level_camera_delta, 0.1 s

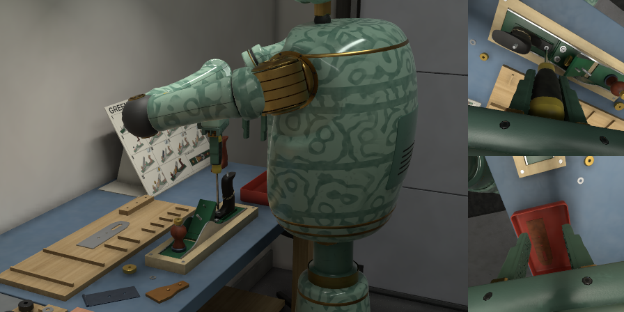R 59 525 1880, -1 100 -1, -89 -1 45, 42. L -45 535 1705, 1 100 1, -21 1 -98, 29. Base. Camera 1616, 0 30 95, 100 0 0

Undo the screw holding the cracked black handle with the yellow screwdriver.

R500500500500500500500 L501500502501560501490 B500500500
